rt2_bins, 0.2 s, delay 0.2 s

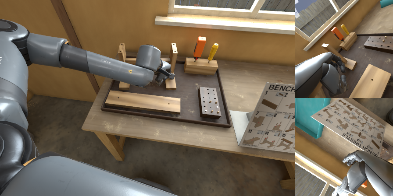R 628 -441 1249, 100 3 1, 1 1 -100, 91, tips 17 -7 123, 28 100 125, 6 101 124, -17 100 121. L 568 82 1000, 1 0 -100, -97 24 -1, 0, tips 18 -34 105, 25 -57 106, 6 -43 74, -13 -41 66. Base. Camera 121 21 1466, 57 17 -80, 29 -96 0

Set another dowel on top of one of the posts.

0 128 128 128 128 128 128 13 128 128 128 128 128 128 128 128 128 128 128 128 132 95 117 127 128 124 236 128 128 128 128 128 128 128 128 128 128 128 128 128 128 128
